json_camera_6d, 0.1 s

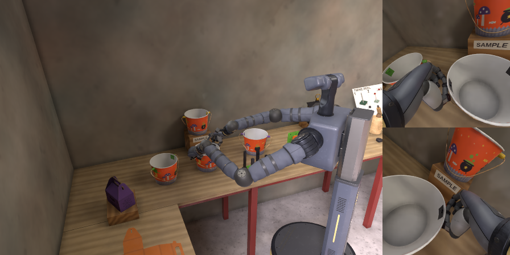R 165 125 1897, -15 90 41, -52 -43 74, 0, tips 15 36 105, 19 56 108, 7 45 62, -10 44 56, -22 42 51. L 38 193 1779, 19 65 74, 86 25 -44, 0, tips 14 -36 105, 19 -56 108, 6 -45 63, -10 -43 56, -22 -42 51. Base. Camera 1063, -7 -90 -43
{"right": {"position": [0.165, 0.125, 1.897], "rotation": [-0.840, 0.105, -0.532, -0.521, -0.426, 0.740], "gripper": 0.000, "thumb": [0.015, 0.036, 0.105], "index": [0.019, 0.056, 0.108], "middle": [0.007, 0.045, 0.062], "ring": [-0.010, 0.044, 0.056], "little": [-0.022, 0.042, 0.051]}, "left": {"position": [0.038, 0.193, 1.779], "rotation": [0.471, -0.720, 0.509, 0.862, 0.254, -0.438], "gripper": 0.000, "thumb": [0.014, -0.036, 0.105], "index": [0.019, -0.056, 0.108], "middle": [0.006, -0.045, 0.063], "ring": [-0.010, -0.043, 0.056], "little": [-0.022, -0.042, 0.051]}, "base": [0.000, 0.000, 0.000]}

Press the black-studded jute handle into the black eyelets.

{"right": {"position": [0.167, 0.126, 1.895], "rotation": [-0.763, 0.158, -0.626, -0.632, -0.380, 0.675], "gripper": 0.000, "thumb": [0.019, 0.051, 0.096], "index": [0.022, 0.039, 0.097], "middle": [0.007, 0.045, 0.062], "ring": [-0.010, 0.044, 0.056], "little": [-0.021, 0.042, 0.051]}, "left": {"position": [0.038, 0.193, 1.781], "rotation": [0.536, -0.699, 0.474, 0.817, 0.287, -0.500], "gripper": 0.000, "thumb": [0.020, -0.052, 0.096], "index": [0.023, -0.037, 0.096], "middle": [0.006, -0.044, 0.063], "ring": [-0.011, -0.043, 0.056], "little": [-0.022, -0.042, 0.051]}, "base": [0.000, 0.000, 0.000]}
